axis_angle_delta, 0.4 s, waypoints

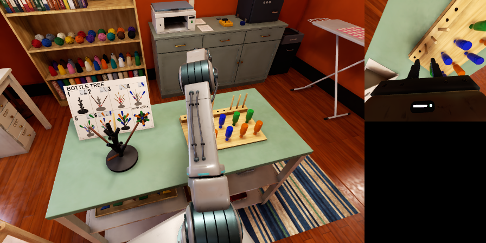R 629 -334 189, -2 1 -100, -85 -52 1, 28. Base. Head -28 46. Camera -22 112 789, 62 -33 -71, -47 -88 0

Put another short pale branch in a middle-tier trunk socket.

position: -0.9 -5.2 -1.5; rotation: -0.16 -0.38 -0.91 2.9
base: 0.0 0.0 0.0
